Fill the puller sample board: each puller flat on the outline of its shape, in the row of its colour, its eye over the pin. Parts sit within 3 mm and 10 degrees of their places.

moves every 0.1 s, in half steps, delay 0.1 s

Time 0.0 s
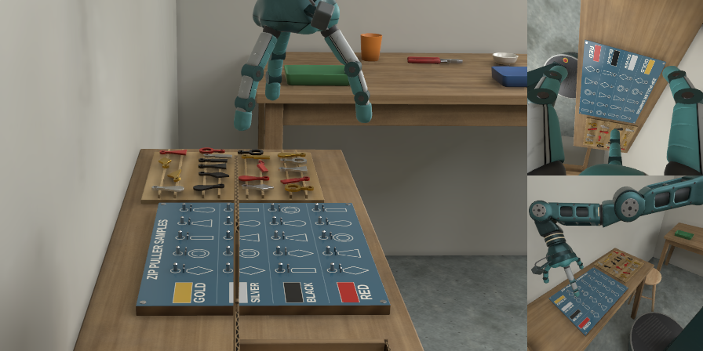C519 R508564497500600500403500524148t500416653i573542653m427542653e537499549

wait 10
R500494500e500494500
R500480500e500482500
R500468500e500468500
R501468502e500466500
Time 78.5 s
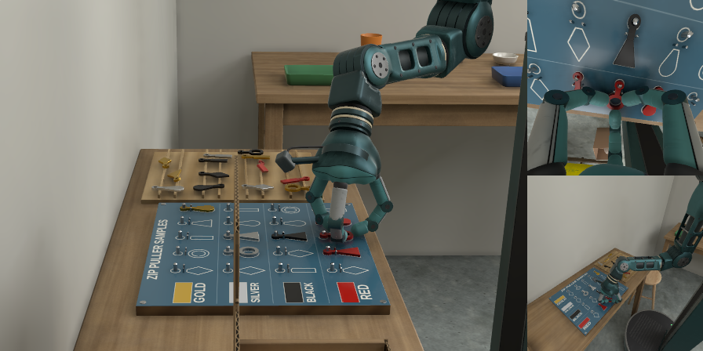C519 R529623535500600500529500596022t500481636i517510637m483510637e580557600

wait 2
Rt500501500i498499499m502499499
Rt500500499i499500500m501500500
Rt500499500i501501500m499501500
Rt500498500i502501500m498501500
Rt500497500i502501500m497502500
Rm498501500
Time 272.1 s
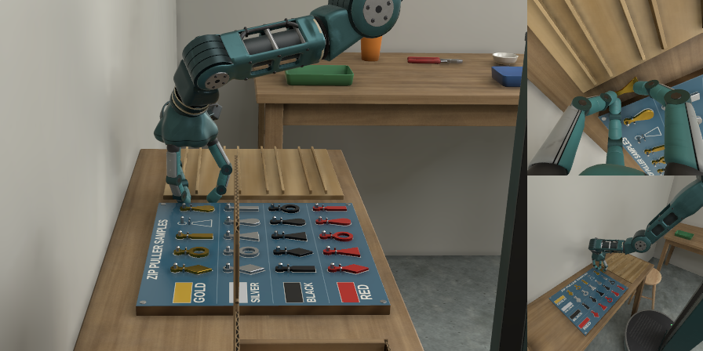C519 R470622573500600501556501417015t500494653i530517650m494503653e538546583

R500474500
R500464500t500502500i500500502m502499499
R500468500
R500478500i499499502
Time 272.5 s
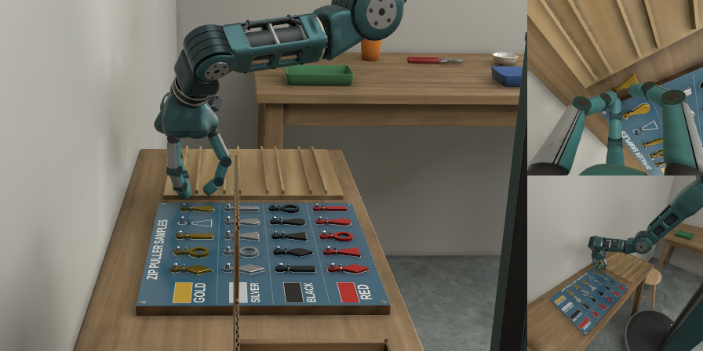C519 R470616573500600501556501417015t500493653i529517651m493504654e540547584

Ri497498501
hold
R500500500i496498500
Ri496497500
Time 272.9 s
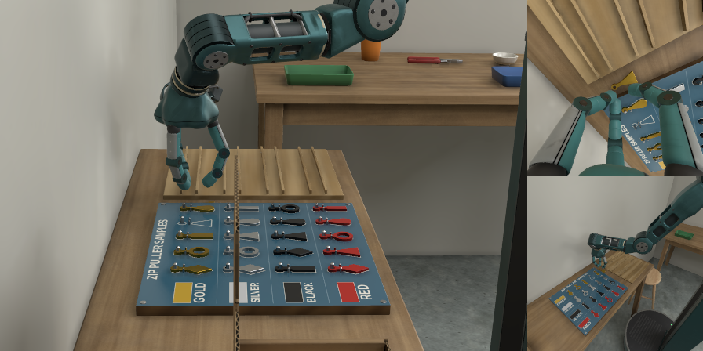C519 R470614573500600501556501417014t500493654i526515653m493504654e540547584

Rt500499499i503502500m499500499
hold
Rm500500499
Rt500501498i505503500m502499498
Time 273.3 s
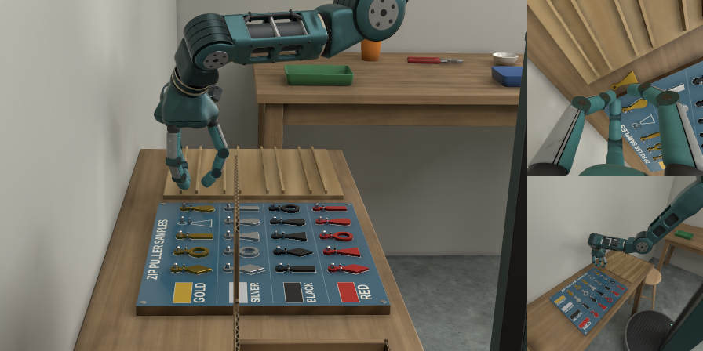C519 R470614573500600501556501417017t500492653i528516653m492505653e540547584

Ri505503500
Ri505503501m502499498
Ri505503501m502499499
Ri505503501
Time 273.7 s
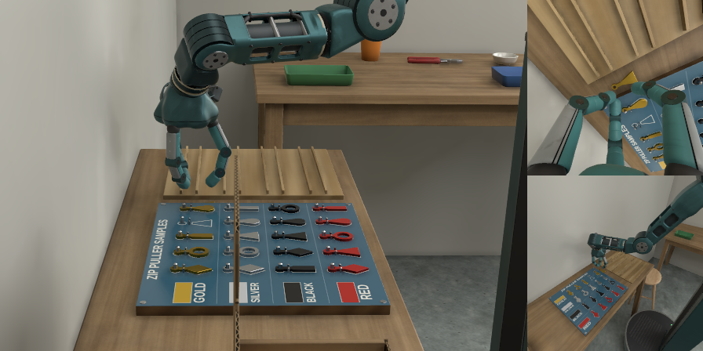C519 R470614573500600501556501417020t500492652i533519653m492504652e540547584

Ri504502500
Ri504502500
Ri504502500
Ri504502500
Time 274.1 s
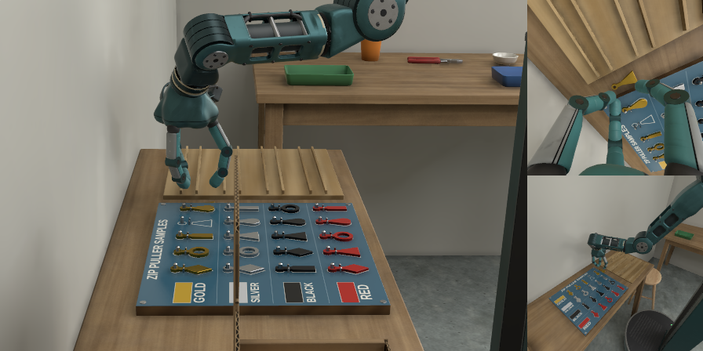C519 R470614573500600501556501417024t500492652i538522654m492504652e540547584

Ri504502499
Ri503502499
Ri504502499
hold
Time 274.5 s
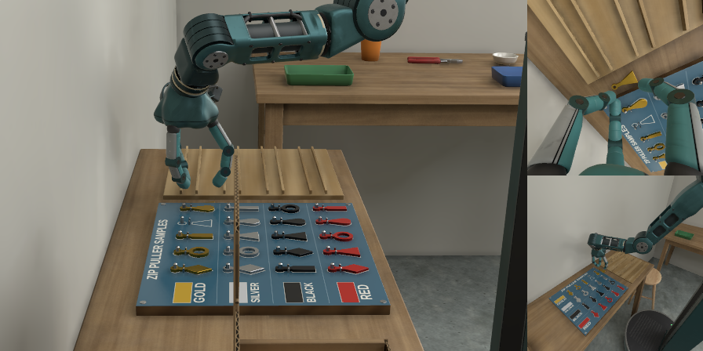C519 R470614573500600501556501417027t500492652i542524653m492504652e540547584

hold
hold
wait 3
R498508501500502500500
R496518500
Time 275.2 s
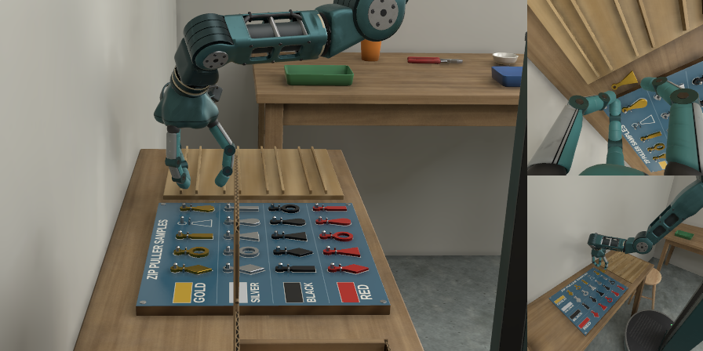C519 R470614573500600501556501417029t500492652i545526652m492504652e540547584

R494522501497502499500
R494520501497502499500
R496520502
R498520501
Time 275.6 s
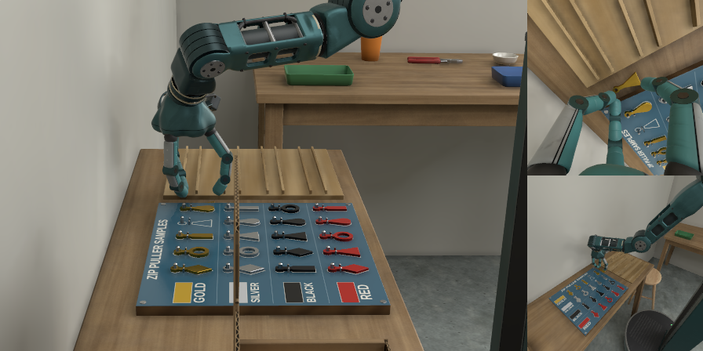C519 R469619573501600500555499416029t500492652i545526652m492504652e537546583

R500514500
R500510500
R500508500
R500508500m502499499
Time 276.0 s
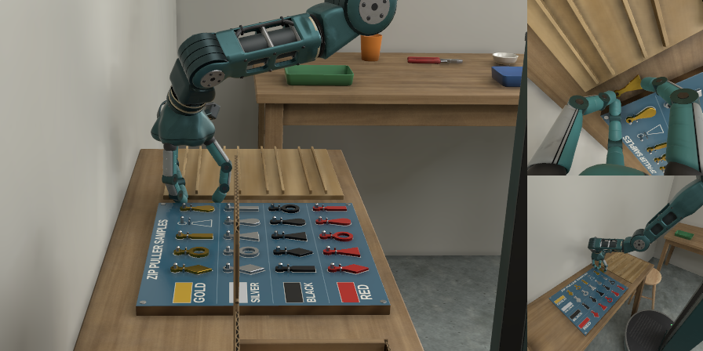C519 R468622573500600499555499416028t500492652i545526652m493504652e536545583

R500508500m502499499
Rt500502500
hold
R502506499i501500500
hold
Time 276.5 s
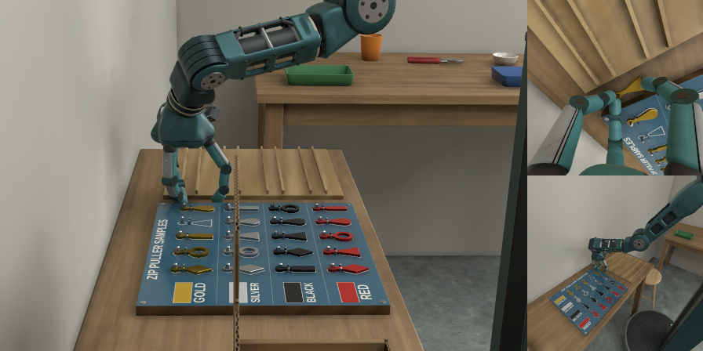C519 R468623573500600499555499416028t500492653i545526652m494503652e536545583

hold
R502502499
R502498499i500500501
R504498498m501500500
R504496498
R506498499i499500500
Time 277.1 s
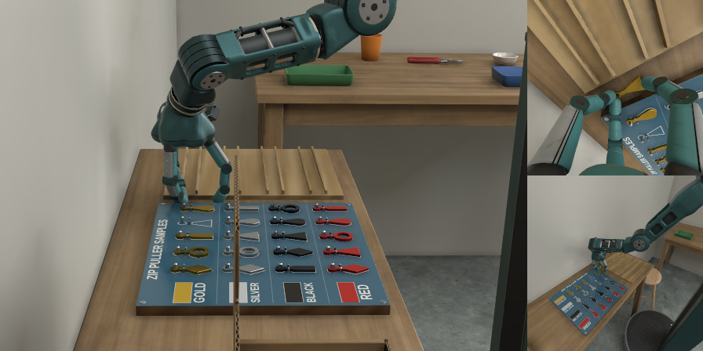C519 R469622573500600499555499416029t500492653i546526653m493504652e537545583

R506500499
R504500500
hold
hold
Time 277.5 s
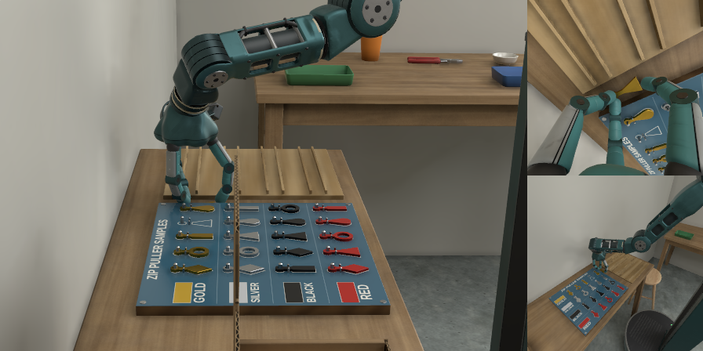C519 R470622573500600499555499416028t500492653i545526653m493504653e538546583

Rt500503500i498499499m502499500
Ri496498499m503498500
Ri496498500
Rt500503499i496498500
Ri496498500
Ri496498500
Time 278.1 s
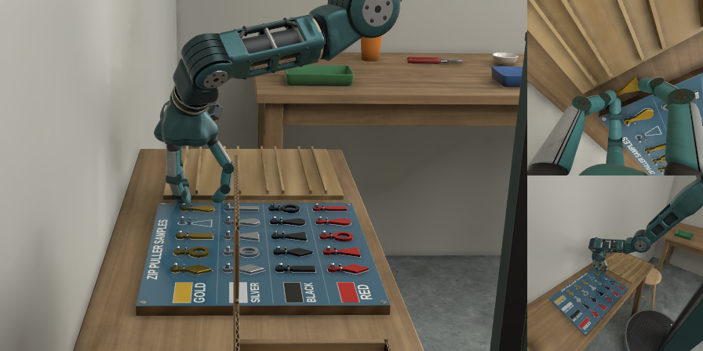C519 R470622573500600499555499416024t500493654i540523652m493504654e538546583

Ri496498500
Ri496498500
Ri496498500
Rt500505498m506497497
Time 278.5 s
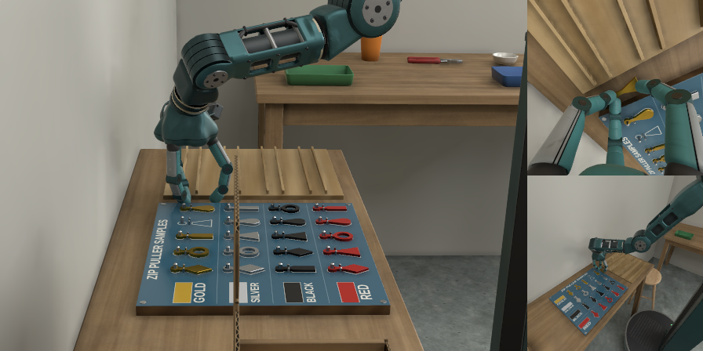C519 R470622573500600499555499416022t500493654i536521653m493504654e538546583

Rt500508496i493496498m510494494
hold
R500500500t500508495i493496498
R500498500t500507497i499500500m508495496
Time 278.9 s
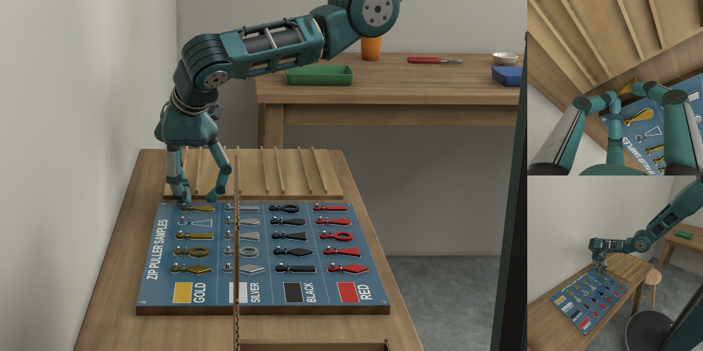C519 R470622573500600499555499416016t500494653i530517651m494504653e538546583

R500496500t500502500i501501502m503499499
R500494500i499499502
R500494500
R500496500i496498500
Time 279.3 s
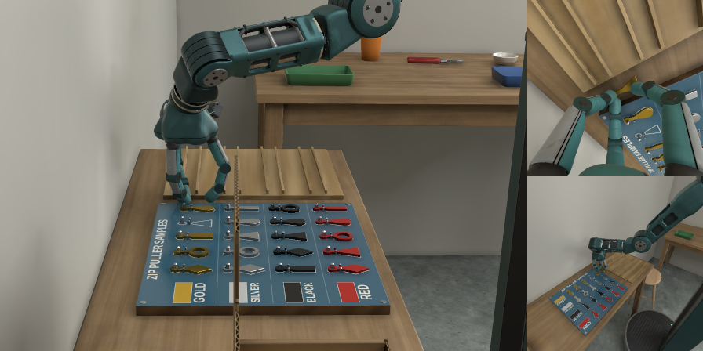C519 R470621573500600500555499416016t500493654i530517653m493504654e538546583

Ri495497500
R500498500
Ri496497500
Ri495497500
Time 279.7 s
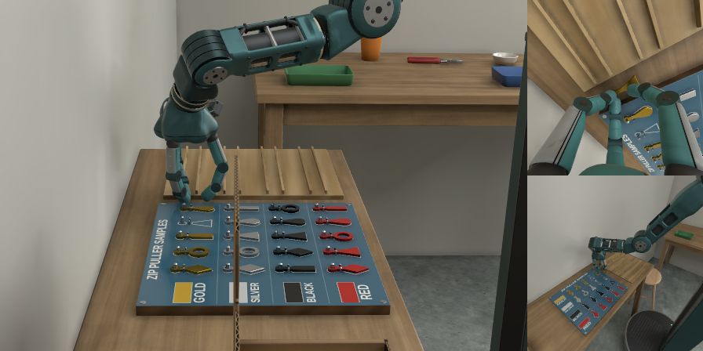C519 R470620573500600500555499416013t500493654i525514653m493504654e538546583

Rt500498499i503502500m499501500
Ri504503501
Rt500500499
Rt500502498i505503501m500500499
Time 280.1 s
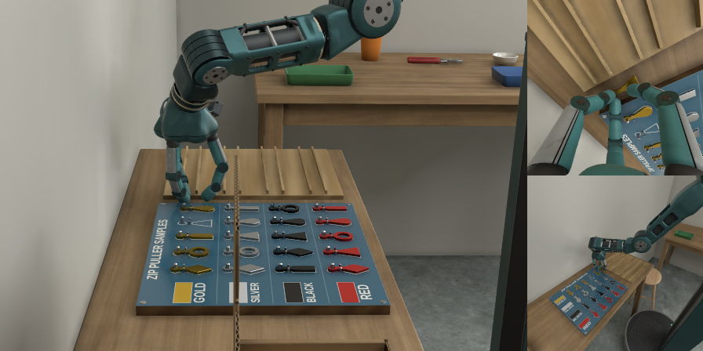C519 R470620573500600500555499416016t500491653i527515653m492505654e538546583

hold
Ri504502500m501500499
Ri504502500m502499499
Ri504502500m502499499
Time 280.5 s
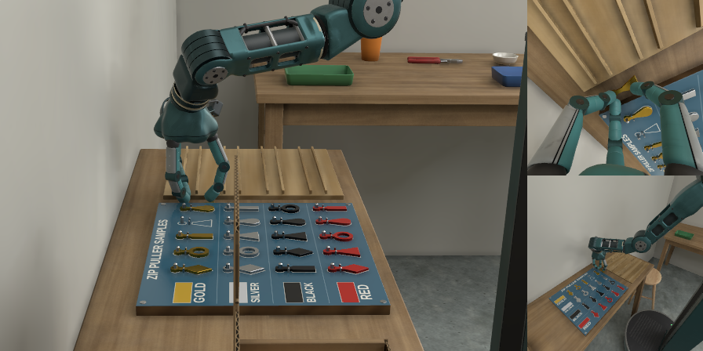C519 R470620573500600500555499416019t500492652i531518654m492505653e538546583

Ri504502500
Ri504502500m502499499
Ri504502500
Ri504502500
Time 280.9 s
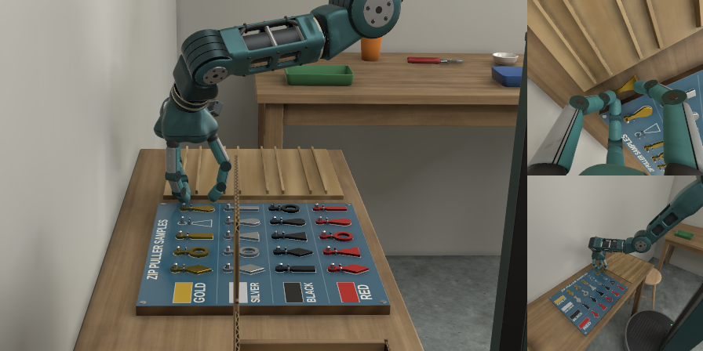C519 R470620573500600500555499416022t500492652i536521654m492504653e538546583

Ri504502500
R500500500501502502500i504502500
R500500500501502506500i504502499
R500502500501502508500i504502499
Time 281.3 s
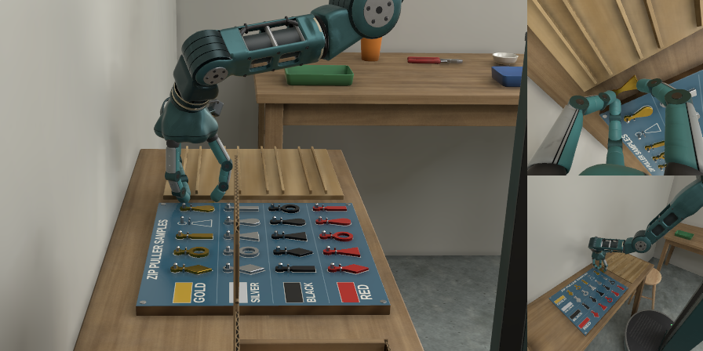C519 R469620573498600500554501416026t500492652i540523654m492504653e539547584

R501504502501502506500i504502499
R500506500i505503500
R500506500
Ri503502500
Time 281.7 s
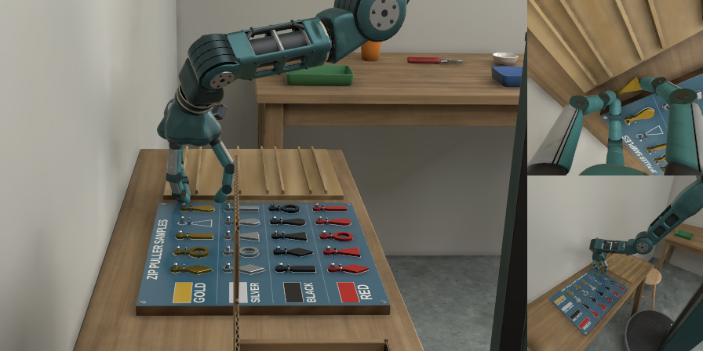C519 R469622573496600500553502415030t500492652i546526653m492504653e540548584

R500502500
hold
R500500500
hold
hold
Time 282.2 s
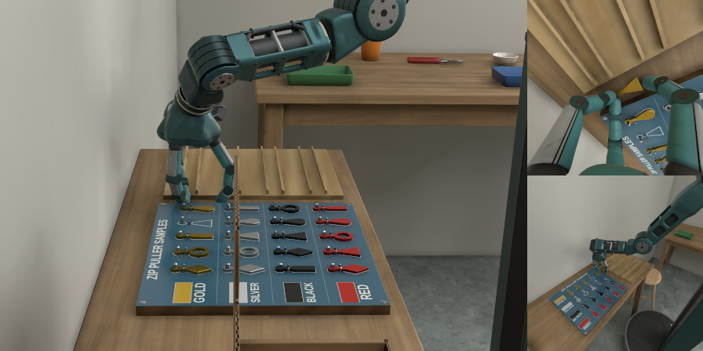C519 R469622573496600500553502415030t500492652i547527653m492504653e540547584

Rt500504500i496498499m504498499
hold
R502500499t500503500i496498500
Ri496497501
R503500501i496498500
Ri496498500
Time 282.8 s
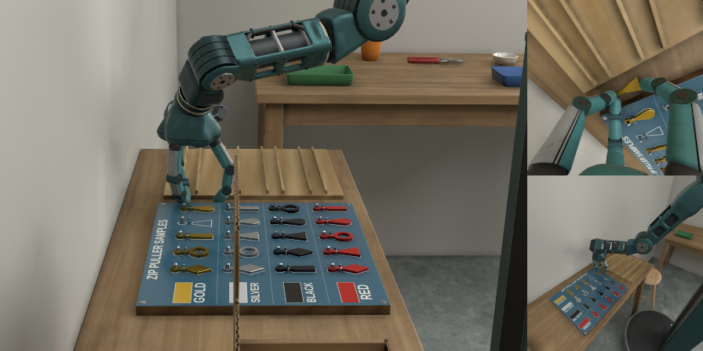C519 R470622573496600500553502415025t500493653i541524653m493504654e540548584

Ri496497500
Ri496498500
Ri496498500
Ri496497500
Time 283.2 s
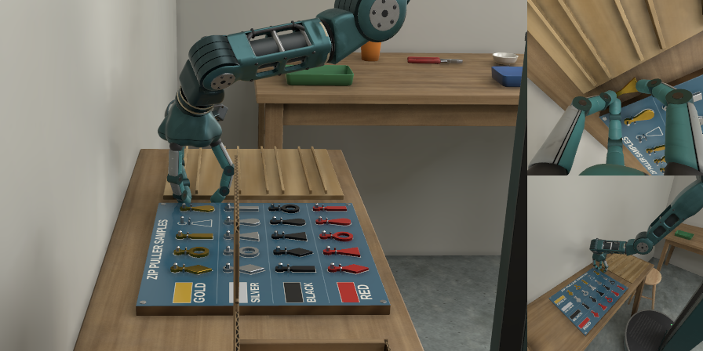C519 R470622574496600500553502415022t500493653i537521652m493504654e540548584

Ri496497500
Ri496497500
Rt500504498i498499499m505497497
Rt500507496i494496498m509495494
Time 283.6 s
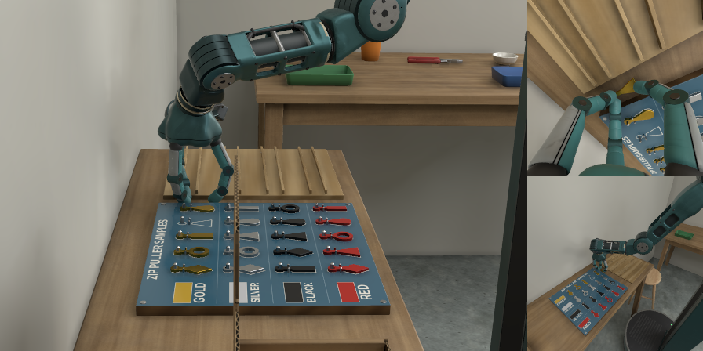C519 R470622574496600500553502415020t500493653i534520653m493504654e540548584

Rt500510495i490494497m513492492
R500500500t500510495i490494498m514492492
Rt500510495m514492492
Rt500501500i502501502m503498499
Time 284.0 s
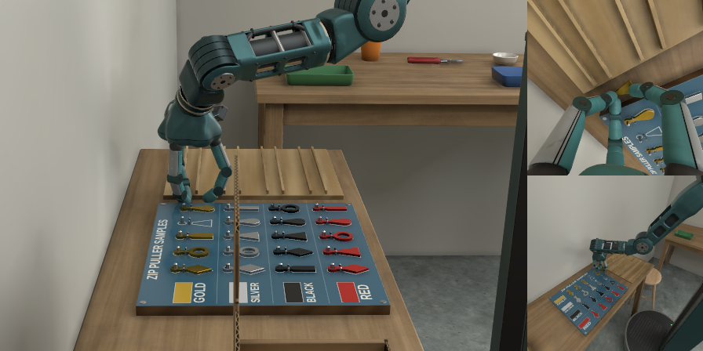C519 R470622573496600500553502415010t500495653i524514650m494504653e540548584

Ri500500503
hold
R500500500t500498499i492495501m499500498
R500496500t500492499i485491500m495503498
R500490500i485491499
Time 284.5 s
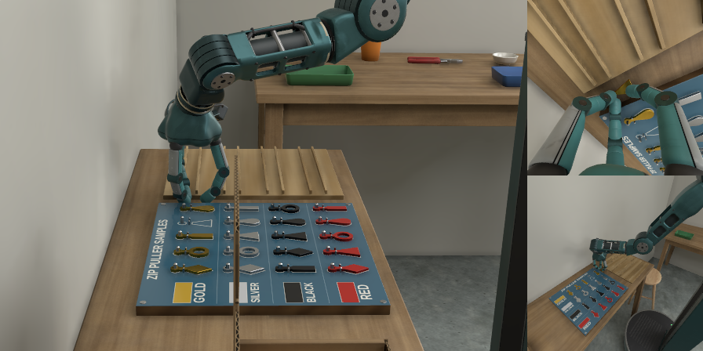C519 R470621573496600500553502415011t500492653i521512653m492505653e541548584

R500478500i492495499
R500468500i499500499
R501468497500506500500
R502472495500516500500i502501500
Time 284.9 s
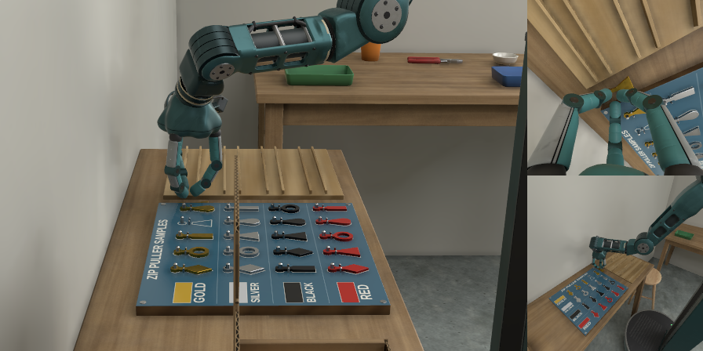C519 R470616573496600500553502415011t500485653i511506652m488507652e542548584

R502480490501528502500
R502488490501538502500
R506496489502548504500
R505498487502556504500
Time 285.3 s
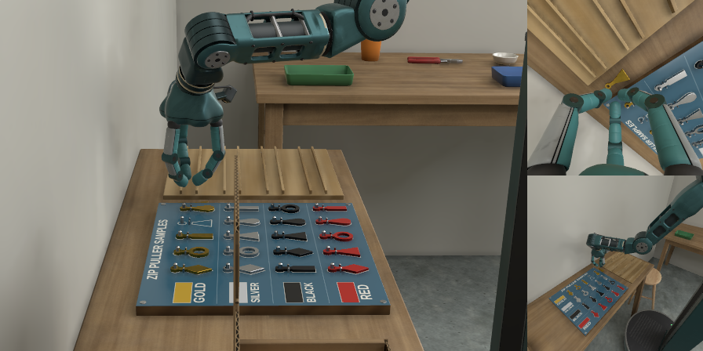C519 R471613572494600501532503405012t500485653i512507652m488507652e538546581

R506500484500564504500
R506500484500570504500
R506500484499576507500
R506498484499578507500
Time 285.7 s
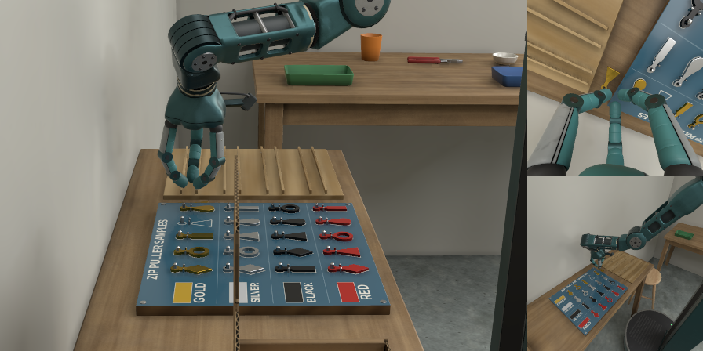C519 R472613568492600505483504402012t500485653i512507652m488507652e530538576

R506498484497580508500
R505498487498582510500
R506498489496582511500
R506498489495582509500
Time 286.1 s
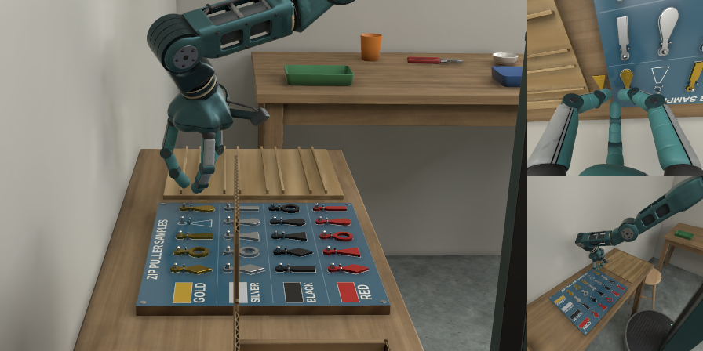C519 R473612565489599509430499429012t500485653i512507652m488507652e522530574

R505498491495582509500
R504498494495582509500
R505500498492582508500
R504500500492582506500
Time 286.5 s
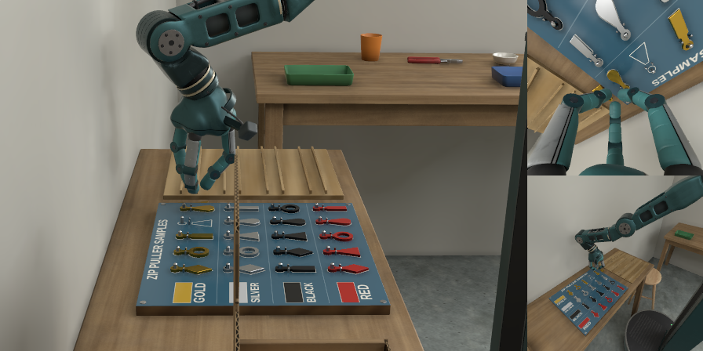C519 R475612563489599513402491482012t500485653i512507652m488507652e521530577

R502500505490582507500
R501502508490580507500
R503504512489582505500
R502502514489582505500
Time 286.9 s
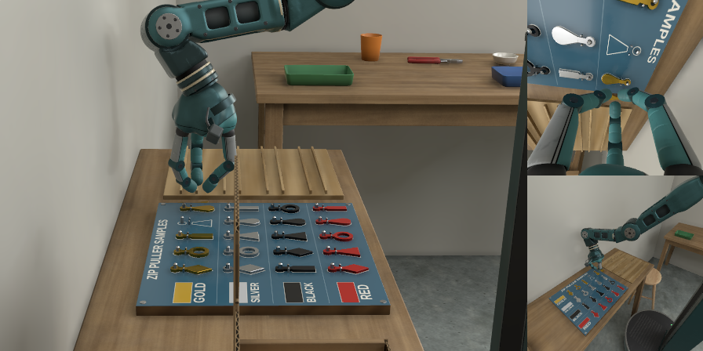C519 R475612564492599511414488550012t500485653i512507652m488507652e526538585

R503502516491582504500
R503502516491580504500
R501502517490582502500
R501504517490582502500
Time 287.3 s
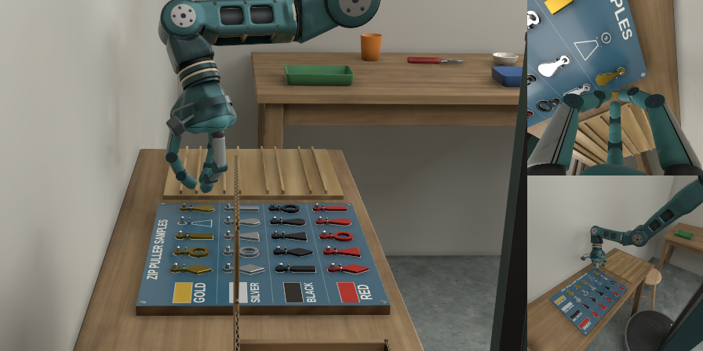C519 R476613568496600508459491591012t500485653i512507652m488507652e535546592

R501504517490578502500
R502504519492576501500
R499502518494570501500
R500502515495564498500
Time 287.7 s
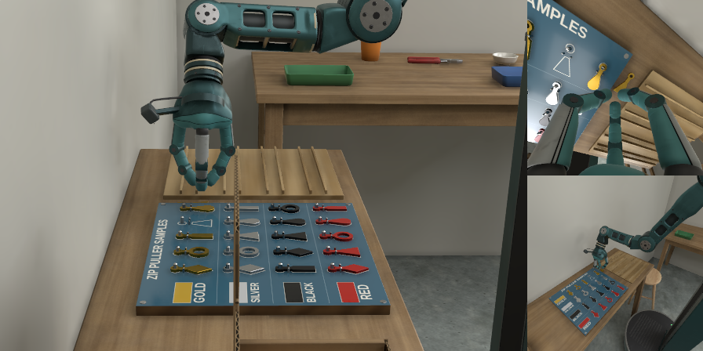C519 R476613571498600503509497600012t500485653i512507652m488507652e545552596

R499502513495554498500
R499502512496544500500
R500502509498530501500
R498504505500518500500
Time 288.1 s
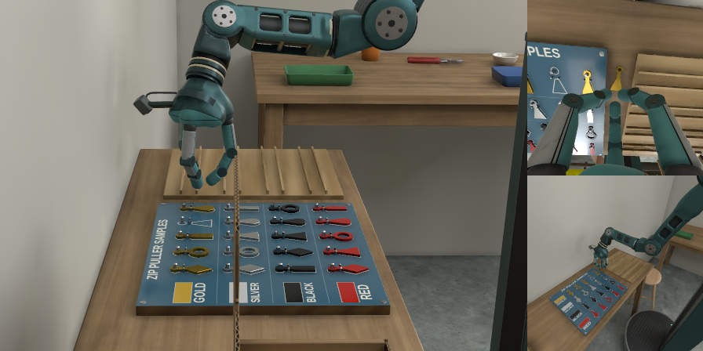C519 R475614574499600500545500589012t500485653i512507652m488507652e549554598

hold
R498502501500502500500
R500500500
hold
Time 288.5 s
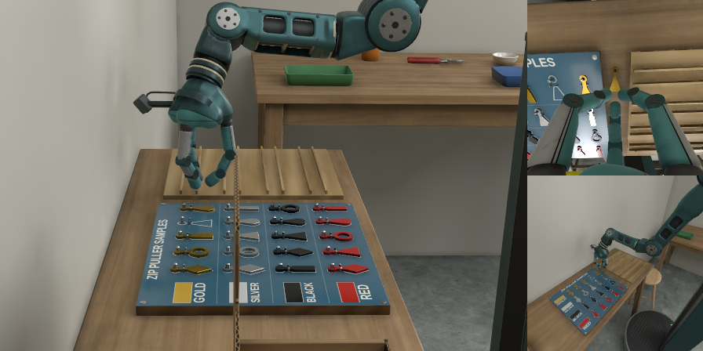C519 R475614574500600500550500587012t500485653i512507652m488507652e550554598

hold
hold
R500510500
R500518500501502497500
R500522500
